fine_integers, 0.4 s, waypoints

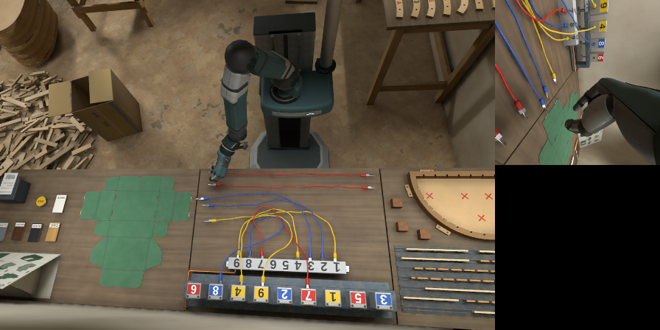R 407 -319 152, 6 -70 -71, 100 1 7, 12, tips 15 28 124, 16 66 126, 6 43 74. Base. Camera 856 31 1388, -37 -15 -92, -5 99 -14
40662,-31914,15238,17597,17287,-6427,1158,1541,2811,12417,1552,6590,12581,629,4347,7419,0,0,0

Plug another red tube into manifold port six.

40643,-31858,791,17973,17420,-6300,1144,1516,2765,12437,1548,6552,12573,623,4355,7438,0,0,0
